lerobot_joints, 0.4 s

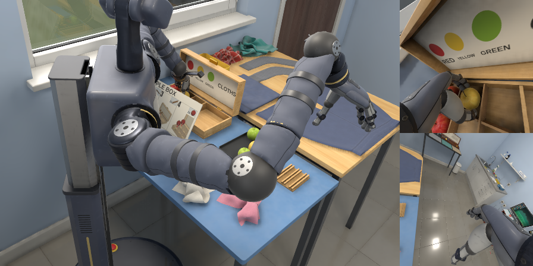R joints 111 44 -72 92 -101 97 -135, 568 -224 536, 0 0 -100, 100 0 0, 96, tips 15 -12 123, 21 106 124, 4 106 125, -13 107 122, -28 104 102. L joints 35 101 -91 98 31 -39 123, 259 686 52, 0 0 -100, -25 -97 0, 55, tips 15 -12 124, 24 -82 125, 6 -82 126, -10 -42 60, -22 -40 57. Torso joints 726. Base. Camera 121 -965 1061, 11 79 -60, 99 -9 7
{"right_j1.pos": 111.4, "right_j2.pos": 44.5, "right_j3.pos": -71.8, "right_j4.pos": 91.9, "right_j5.pos": -100.9, "right_j6.pos": 97.3, "right_j7.pos": -135.1, "right_grip.pos": 100, "right_thumb_x.pos": 14.9, "right_thumb_y.pos": -12.0, "right_thumb_z.pos": 123.1, "right_index_x.pos": 21.1, "right_index_y.pos": 105.6, "right_index_z.pos": 124.2, "right_middle_x.pos": 4.0, "right_middle_y.pos": 106.3, "right_middle_z.pos": 125.3, "right_ring_x.pos": -12.5, "right_ring_y.pos": 106.7, "right_ring_z.pos": 121.6, "right_little_x.pos": -28.1, "right_little_y.pos": 104.4, "right_little_z.pos": 102.2, "left_j1.pos": 34.8, "left_j2.pos": 101.1, "left_j3.pos": -90.7, "left_j4.pos": 98.1, "left_j5.pos": 30.6, "left_j6.pos": -39.0, "left_j7.pos": 123.4, "left_grip.pos": 58, "left_thumb_x.pos": 15.3, "left_thumb_y.pos": -11.5, "left_thumb_z.pos": 124.3, "left_index_x.pos": 23.8, "left_index_y.pos": -81.8, "left_index_z.pos": 125.4, "left_middle_x.pos": 6.0, "left_middle_y.pos": -82.0, "left_middle_z.pos": 125.6, "left_ring_x.pos": -9.8, "left_ring_y.pos": -42.0, "left_ring_z.pos": 60.5, "left_little_x.pos": -21.6, "left_little_y.pos": -39.8, "left_little_z.pos": 56.7, "t1.pos": 726.5, "forward.pos": 0.0, "left.pos": 0.0, "turn_left.pos": 0.0}

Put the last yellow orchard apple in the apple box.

{"right_j1.pos": 111.4, "right_j2.pos": 44.5, "right_j3.pos": -71.8, "right_j4.pos": 91.8, "right_j5.pos": -100.9, "right_j6.pos": 97.3, "right_j7.pos": -135.1, "right_grip.pos": 100, "right_thumb_x.pos": 14.9, "right_thumb_y.pos": -12.0, "right_thumb_z.pos": 123.1, "right_index_x.pos": 21.1, "right_index_y.pos": 105.6, "right_index_z.pos": 124.3, "right_middle_x.pos": 3.9, "right_middle_y.pos": 106.3, "right_middle_z.pos": 125.3, "right_ring_x.pos": -12.6, "right_ring_y.pos": 106.7, "right_ring_z.pos": 121.6, "right_little_x.pos": -28.2, "right_little_y.pos": 104.3, "right_little_z.pos": 102.2, "left_j1.pos": 34.9, "left_j2.pos": 103.8, "left_j3.pos": -88.8, "left_j4.pos": 100.3, "left_j5.pos": 33.3, "left_j6.pos": -39.7, "left_j7.pos": 120.3, "left_grip.pos": 58, "left_thumb_x.pos": 15.3, "left_thumb_y.pos": -11.9, "left_thumb_z.pos": 124.3, "left_index_x.pos": 23.8, "left_index_y.pos": -81.5, "left_index_z.pos": 125.5, "left_middle_x.pos": 6.0, "left_middle_y.pos": -81.8, "left_middle_z.pos": 125.6, "left_ring_x.pos": -9.8, "left_ring_y.pos": -41.9, "left_ring_z.pos": 63.5, "left_little_x.pos": -21.5, "left_little_y.pos": -39.8, "left_little_z.pos": 58.9, "t1.pos": 726.5, "forward.pos": 0.1, "left.pos": 0.0, "turn_left.pos": 0.0}
